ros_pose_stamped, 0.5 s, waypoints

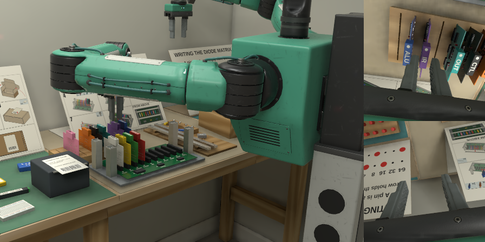R 683 -363 347, 0 -1 -100, 21 98 -1, 50. L 612 77 119, 1 0 -100, 23 97 1, 18. Base. Camera -395 1143 549, 55 -79 -29, -82 -58 3
right_pose: {position: {x: 0.6834, y: -0.3631, z: 0.3472}, orientation: {x: -0.106, y: -0.994, z: 0.003, w: 0.002}}
right_gripper: {position: 0.0505}
left_pose: {position: {x: 0.6121, y: 0.0769, z: 0.1188}, orientation: {x: 0.117, y: 0.993, z: 0.003, w: 0.003}}
left_gripper: {position: 0.0176}
base: {forward: 0.0000, left: 0.0000, turn_left: 0.000}

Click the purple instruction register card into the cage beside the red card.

right_pose: {position: {x: 0.6836, y: -0.3629, z: 0.3470}, orientation: {x: -0.106, y: -0.994, z: 0.003, w: 0.002}}
left_pose: {position: {x: 0.6128, y: 0.0775, z: 0.0901}, orientation: {x: 0.117, y: 0.993, z: 0.002, w: 0.003}}
